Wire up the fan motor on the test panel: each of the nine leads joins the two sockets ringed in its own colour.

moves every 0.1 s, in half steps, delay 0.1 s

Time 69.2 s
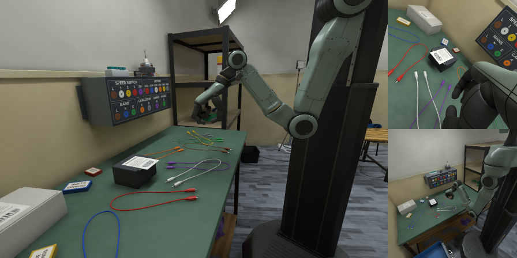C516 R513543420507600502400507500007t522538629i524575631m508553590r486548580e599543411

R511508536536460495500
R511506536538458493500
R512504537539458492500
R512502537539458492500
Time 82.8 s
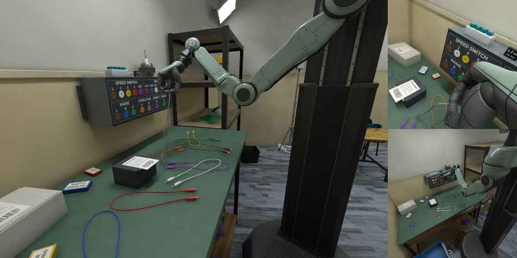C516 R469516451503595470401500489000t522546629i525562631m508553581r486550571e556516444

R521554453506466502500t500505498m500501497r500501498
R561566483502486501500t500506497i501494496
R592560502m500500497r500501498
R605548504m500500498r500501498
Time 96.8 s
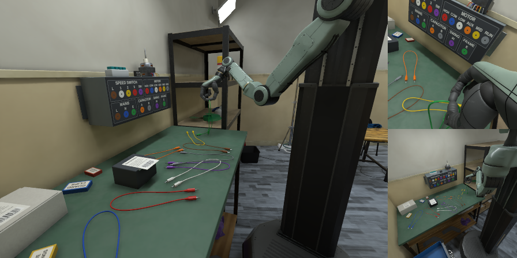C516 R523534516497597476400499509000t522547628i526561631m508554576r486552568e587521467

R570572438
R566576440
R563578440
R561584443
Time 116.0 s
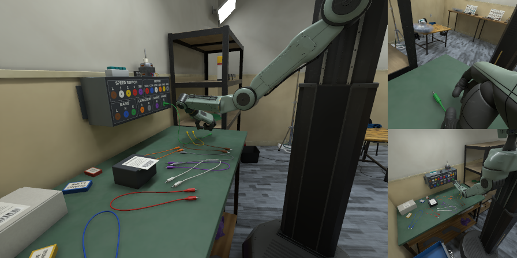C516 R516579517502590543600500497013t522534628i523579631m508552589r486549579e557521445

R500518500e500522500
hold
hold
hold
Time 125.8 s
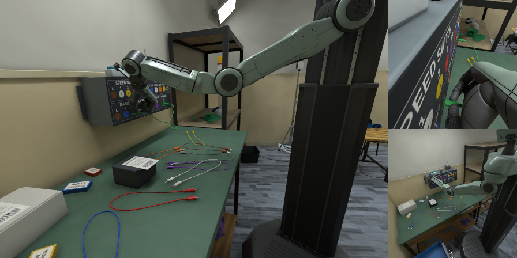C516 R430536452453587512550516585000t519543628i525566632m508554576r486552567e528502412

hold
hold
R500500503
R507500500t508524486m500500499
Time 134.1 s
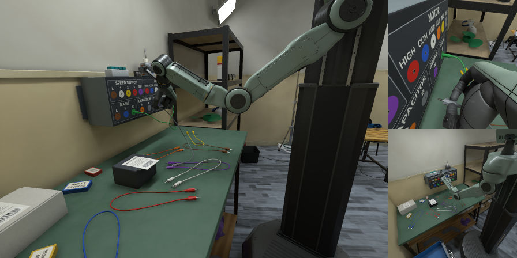C516 R450537477453588512550515585000t523542628i525566631m508554575r486552567e542520424

R494502501
Rt501509496i501492496
Rt500506498i500495498
Rt500505498i500496498
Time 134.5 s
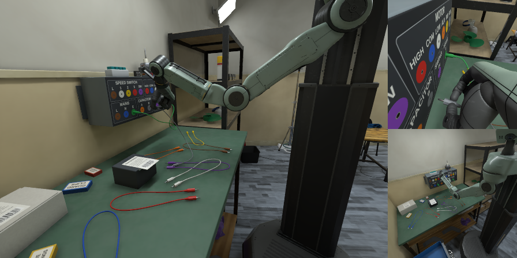C516 R448537478453587512550515585000t523542628i525566631m508554575r486552567e541518425

R492500501
R482500501
R482500501
R488500503
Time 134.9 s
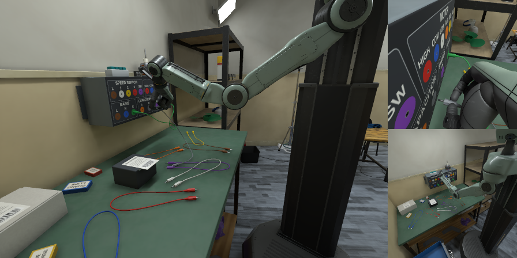C516 R446537478453587512550515585000t522542629i525567631m508554575r486552567e539516425

R495500504
R496498502
R496498502
R496498502
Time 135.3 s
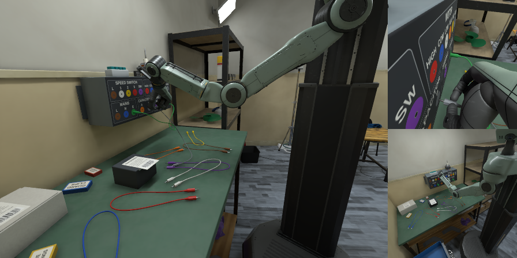C516 R444537479453587512550515585000t522542629i525567631m508554575r486552567e538514426

R496498502t502506497i501495497
R495496504t502507497i501494497
Rt502508496i501493496
hold
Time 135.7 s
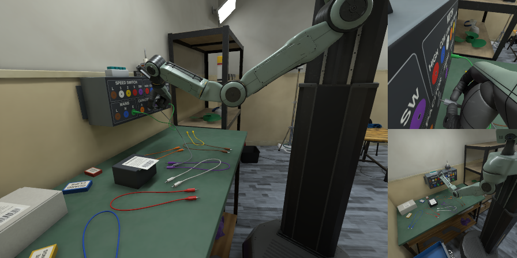C516 R444536479453587512550515585000t522542628i525567631m508554575r486552567e538514426

Rt502505497i501495497
Rt502505498
Ri501496498
Rt501505498i501495498m500500501
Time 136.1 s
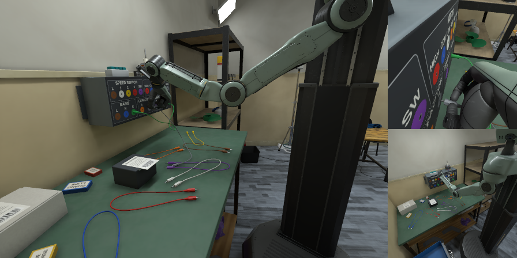C516 R444536479453587512550515585000t523542628i525567631m508554575r486552567e537513426

R500500503t501509496i501492496r500499501
R500498503t501511495i502489494
R500498503
R498498503t502514493i503486492r500501499
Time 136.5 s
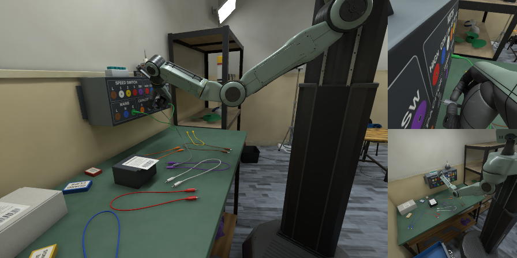C516 R444536479453587512550515585000t523542628i525567631m508554576r486551568e537513426

R495500504t503517491i504484490
R491500506t503520489i504482488
R488500506t504522488i505480486
R487500508t504524486i505478484
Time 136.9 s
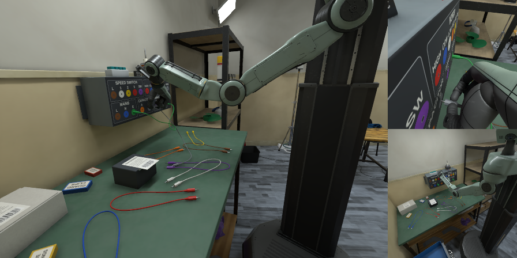C516 R443536480453587512550515585000t522543628i524567631m508554576r486552567e537513426

R487500508i506476483
R483500509t505524486
R480500510
R480500510
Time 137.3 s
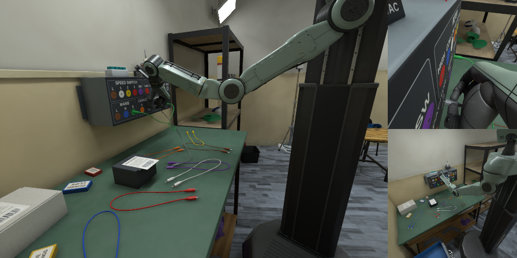C516 R442536480453587512550515585000t521543628i524567632m508554576r486552567e536511427

R483502509
R488502506
hold
hold
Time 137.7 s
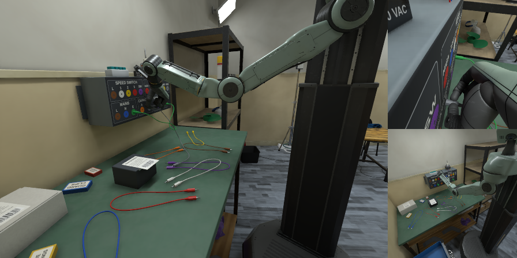C516 R441536481453587512550515585000t521543628i524567632m508554576r486552567e535510427

R492502504
R498502503
R502502501
R506502499
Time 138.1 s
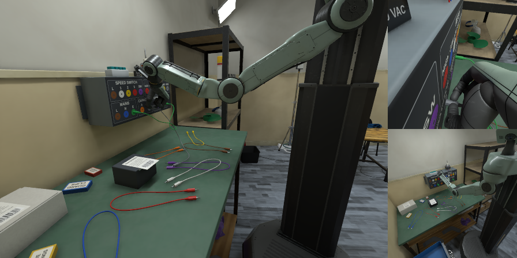C516 R441536481452587512549516586000t521543628i524567632m508554576r486552567e535510427

hold
hold
R503500500t503519490i504481488
R500500500t501507497i501493496
Rt500499500i500501500
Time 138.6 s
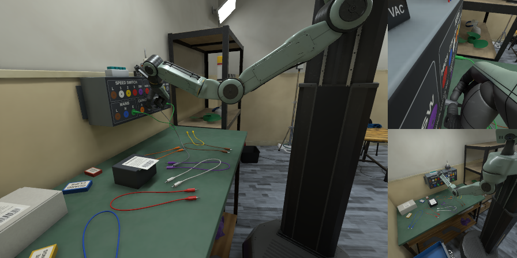C516 R441536481452587512549515586000t521543628i524567632m508554576r486552567e536511427

R504498498t501500500i500499500
R520482490t500499500i500501500
R542468481
R563468473t500497500i500502499
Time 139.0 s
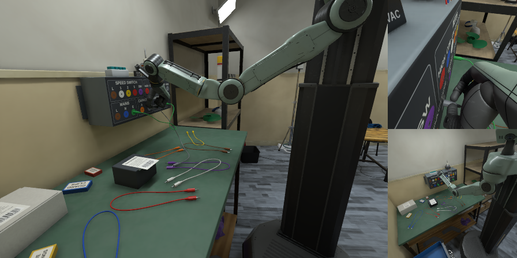C516 R443534480453587512550515585000t522542629i524568633m508554576r486552567e536512427

R578478467500498500500t500494500i499508499m500499505r500498504
R576502460500486497500t501491501i499510499m500500507r500497507
R564532456501466496500t501492500i499509499m500500507r500497509
R551550453501452496500t500496500m499500507r500498508
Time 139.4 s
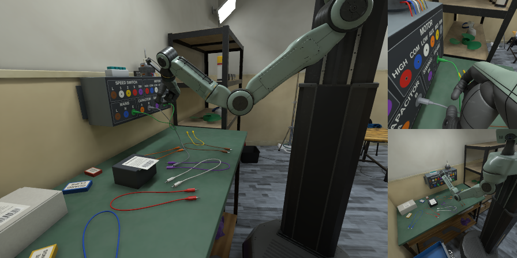C516 R458530473452587510546515588008t522537629i524574631m508553580r486550571e546524423

R538552453502446497500t500500499m499499506
R530548457505444496500t500501500m500499505r500500503
R528546456505444496500m500500502
R528546456506446499500m500500501
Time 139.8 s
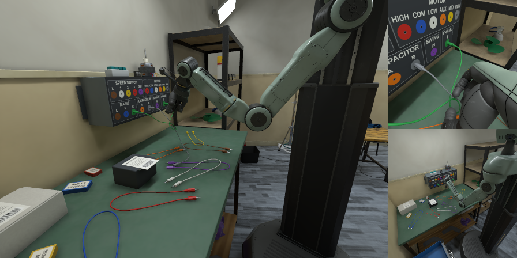C516 R467541462454589493509512599013t522533628i523579631m508552588r486548579e563538420

R530548457506446499500m500500501r500500501
R530550460506446499500
R531554463504446501500
R528558463503446500500
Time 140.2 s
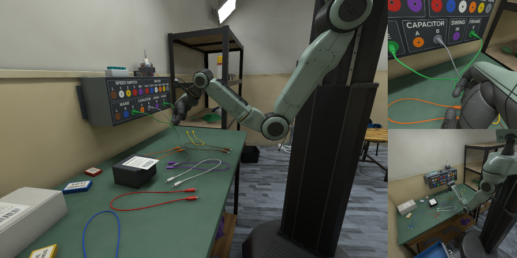C516 R474552452461590480468507594013t522533629i523579631m508552589r486548580e579547418

R525558464504446498500
R521554463507444498500
R519552465507444498500
R518552466506448499500
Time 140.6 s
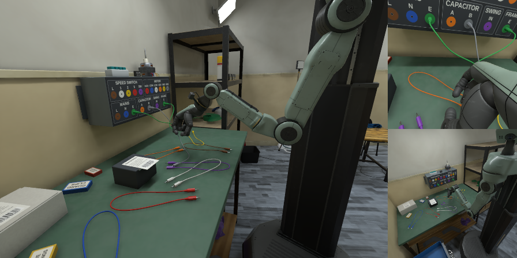C516 R480564443474592470432504573013t522533629i523579631m508552589r486548580e591551417

R517554468506450502500
R512558474506460502500
R508558483503474502500
R504544491502488501500
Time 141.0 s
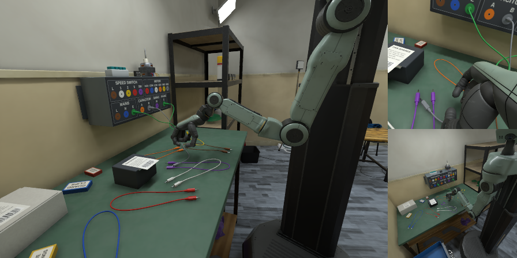C516 R484576436485593467410501544013t522533629i523579631m508552589r486548580e597553416

R502520497
hold
R502498501500500500500
hold
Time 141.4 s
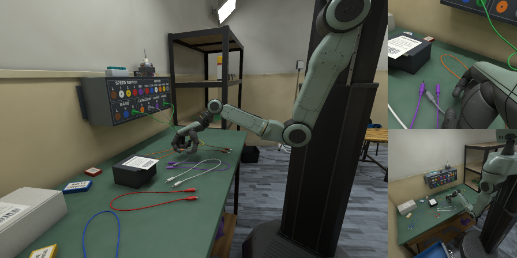C516 R485582435486593467408500539013t522533629i523579631m508552589r486548580e599553415

hold
R490504487496496502500
R475510466493492502500
R465516453490488503500
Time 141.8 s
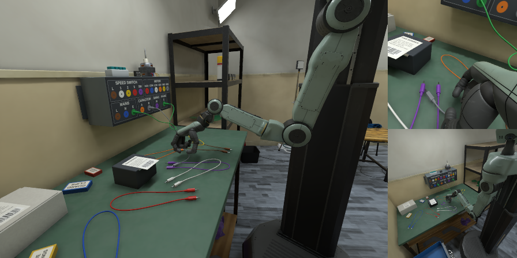C516 R484582434486593466407500537013t522533629i523579631m508552589r486548580e599553415

R462518448489486504500
R470524460492490504500
R487530478496496502500
R504528491
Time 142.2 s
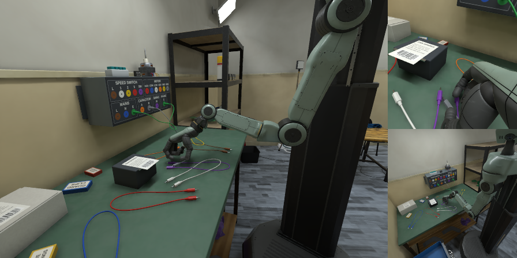C516 R477587424488590459404500529013t522533629i523579631m508552589r486548580e594552416

R514516495
R514510495
R510512497
R506512499
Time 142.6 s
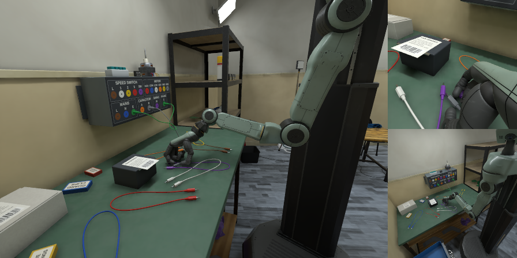C516 R478590422487590458404500528013t522533629i523579630m508552590r486548580e596553415

R504510501
hold
Rt500502500i500498500
Rt500505500i500495500
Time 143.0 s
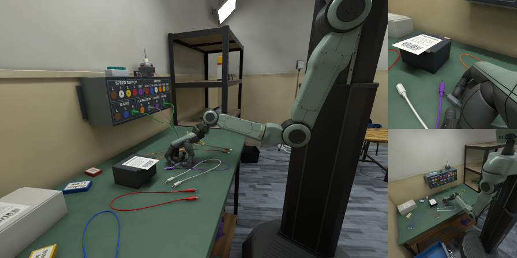C516 R479592422487590458404500529013t522533629i523579630m508552590r486548580e597553415

hold
Ri501495500
Ri501495500
Ri501495500
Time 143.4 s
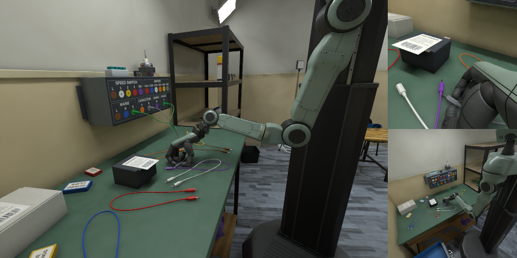C516 R479592422487590458404500529006t523538629i524574630m508552590r486548580e597553415

Rt499502500i500495500
Ri500495500
Rt499504500i500495500
Rt500499500i500499500
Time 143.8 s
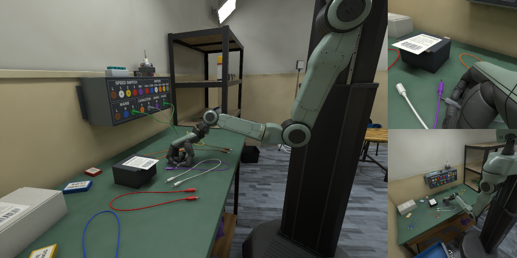C516 R479592422487590458404500529002t522539629i524569631m508552590r486548580e597553415

Rt500502499i500498499m500500499r500500499
Rt501504498i501497497m500500496r500500496
Rt500505498i501495497
Rm500500496r500500496
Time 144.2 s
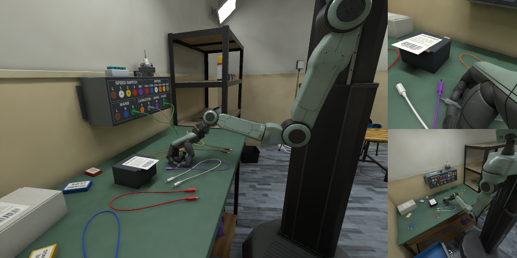C516 R479592422487590458404500529001t522540628i525567631m508553588r486548579e597553415

Rt501506498i501495498m500500496r500500497
Ri501495498m500500496r500500497
Rm500500496r500500497
Rm500500496r500501497
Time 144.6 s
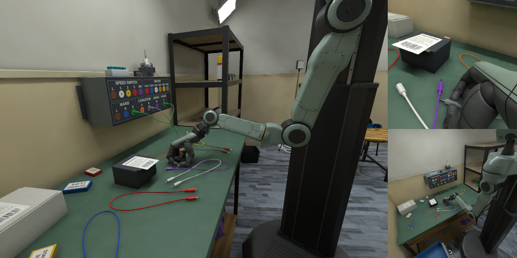C516 R479592422488590458404500529000t522541628i525567630m508553583r486548574e597553415

Rm500500496r500501497
R500496500t501507497i501493497r500501497
R498476499t501509496i501491495m500501497r500501497
R497452500t501510496r500501498
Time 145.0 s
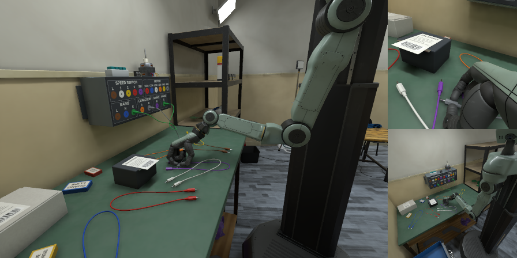C516 R479592422488590458404500529000t522541628i525566630m508553578r486549570e597553415

R497428500i502491495m500501498r500502498
R498412509500504500500t502509497i502492496
R501408531500514500500t502508497i501493496
R505414556501528498500i501492496
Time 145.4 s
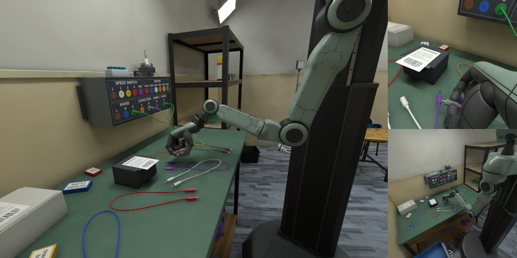C516 R479577423487590458405500530000t522542628i525566630m508554576r486551568e595552415

R507426576501540498500t502509496i501491495
R509436590500546500500t502510496i502490495
R513444595502550501500
R516446595503552502500
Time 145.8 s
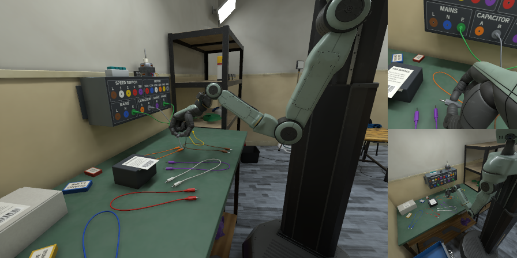C516 R480560439476590464416500555000t522542628i525566631m508554576r486552567e591551418

R518442592502550504500
R518438589500550503500
R515436587500550503500
R513432585500550503500
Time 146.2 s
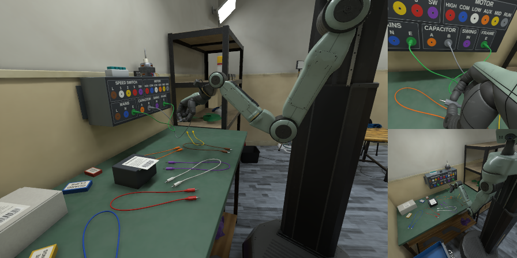C516 R483547459462589476443498582000t522542628i525566631m508554576r486552567e588550421

R513432585502548501500
R513432588503548500500
R515434587503546500500
R517434586502546501500
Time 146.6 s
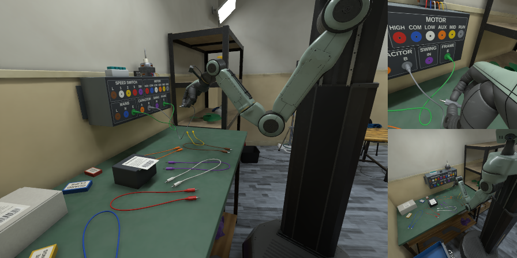C516 R485532479454588492477497597000t522542628i525566631m508554576r486552567e578545428

R523434585503548502500
R525432582503548502500
R525432579502548504500
R519432580502550504500
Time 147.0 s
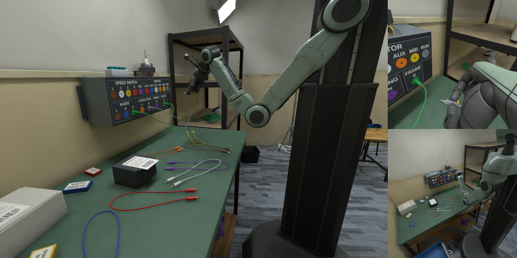C516 R490518498452587509512496599000t522542628i525566631m508554576r486552567e566537436

R500440583499548504500
R475456579496542502500
R447490563494528498500
R423522545492512497500
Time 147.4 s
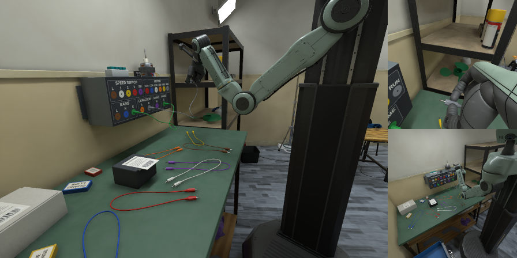C516 R490505516455586524545499589000t522542628i525566631m508554576r486552567e554523445

R419538534494504498500
R425540529497502498500
R437532523
R452520516
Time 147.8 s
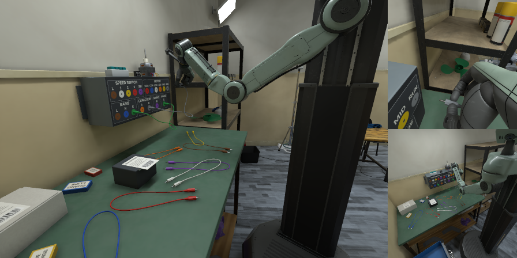C516 R474512524459589522551502586000t522542628i525566631m508554576r486552567e546513449

R471510508
hold
Rt503509496i502491495
Rt503506498i501494497
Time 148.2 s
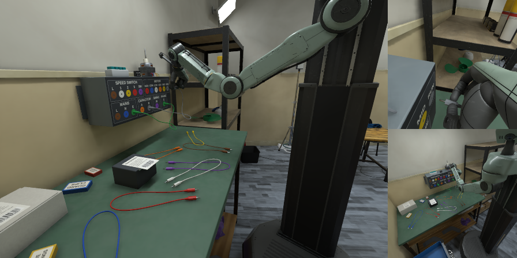C516 R467514527459589522551502586000t522542628i525566631m508554576r486552567e543509449

Rt502504498i500496497
R492500504
R482500507
R481500505
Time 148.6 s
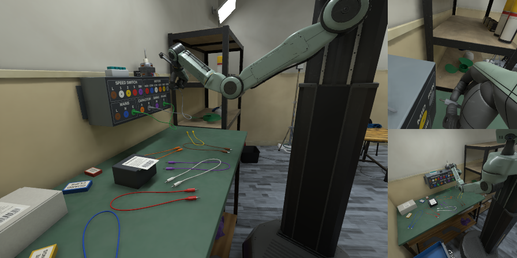C516 R467515527459588522550502586000t523541629i525566631m508554576r486552567e543508450

R488500503502498501500
R493498502
R496498502
R496496502
